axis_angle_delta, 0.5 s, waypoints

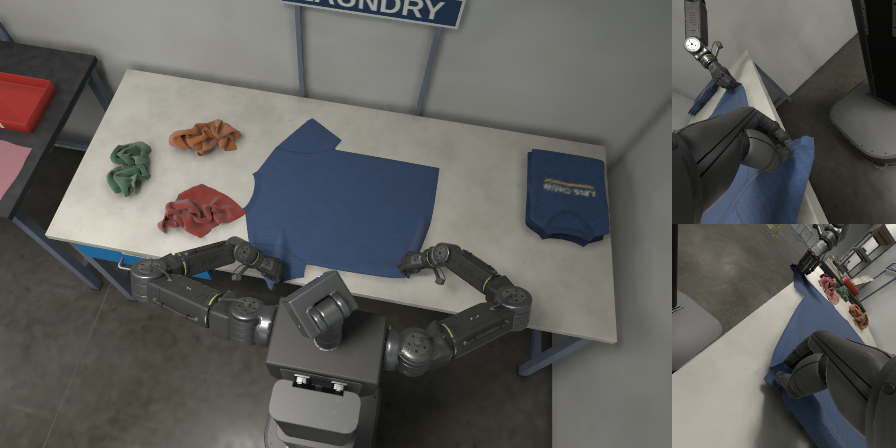R 432 -209 834, 0 0 -100, 1 100 0, 0, tips 13 40 101, 13 53 105, 2 51 105, -11 47 103, -23 47 92. L 325 236 839, 0 0 -100, 0 100 0, 0, tips 15 -40 102, 19 -51 106, 4 -50 106, -11 -44 103, -24 -44 92. Base. Camera -251 -48 2467, 45 6 -89, 18 -98 2

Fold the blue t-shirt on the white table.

right position: -5.1 0.1 0.0; rotation: 0.99 -0.05 -0.16 0.5; thumb: 0.5 2.5 -1.5; index: 0.4 -2.2 -0.9; middle: 0.1 -1.0 -0.4; ring: 0.0 -0.1 0.0; little: 0.0 0.1 0.0
left position: -5.1 0.1 0.0; rotation: -0.59 0.23 -0.77 0.7; thumb: 0.3 -2.7 -1.8; index: -0.2 2.2 -1.0; middle: 0.0 1.1 -0.5; ring: 0.0 0.0 -0.1; little: 0.0 0.0 0.0
base: 0.0 0.0 0.0
